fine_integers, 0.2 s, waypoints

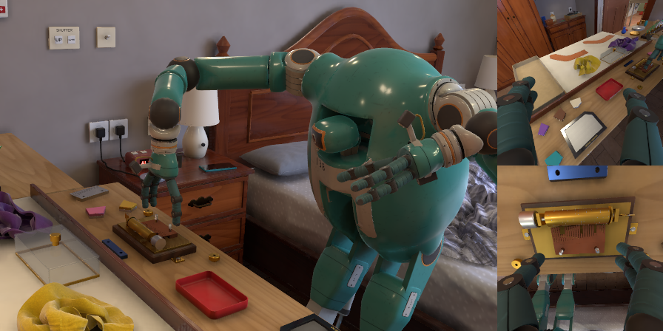R 490 -218 77, 1 1 -100, -1 -100 -1, 108, tips 0 -63 146, 12 61 147, -12 62 147. L 445 309 307, 76 -50 -41, -61 -78 -17, 126, tips 0 75 145, 12 -74 147, -12 -74 147. Base. Camera 1176 919 630, -61 -73 -31, -78 62 7
48951,-21832,7659,-31337,115,-112,10758,0,-6297,14579,1151,6141,14668,-1151,6202,14659,44490,30936,30656,22900,-9288,15682,12610,0,7515,14544,1151,-7408,14653,-1151,-7408,14653,0,0,0

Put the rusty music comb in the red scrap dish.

48927,-21845,7531,-31333,105,-87,10792,0,-6312,14636,1151,6180,14660,-1151,6157,14612,44487,30949,30621,22902,-9290,15681,12610,0,7515,14544,1152,-7410,14652,-1152,-7410,14652,-3,-2,0
